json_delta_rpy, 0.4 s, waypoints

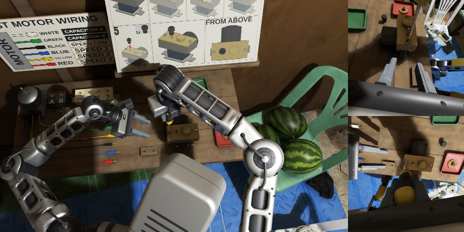R 455 50 1011, 0 1 -100, 60 -80 -1, 29. L 441 131 888, 9 -73 -68, -99 -13 0, 40. Base. Camera 77 -43 1860, 40 8 -91, 20 -98 0

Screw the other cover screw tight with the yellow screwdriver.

{"right": {"position": {"x": -0.6, "y": 1.4, "z": -3.0}, "rotation": {"roll": -0.3, "pitch": -0.2, "yaw": -56.0}, "grip": 0.17}, "left": {"position": {"x": 0.6, "y": 0.2, "z": -0.3}}, "base": {"forward": -0.1, "left": 0.0, "turn_left": 0.0}}
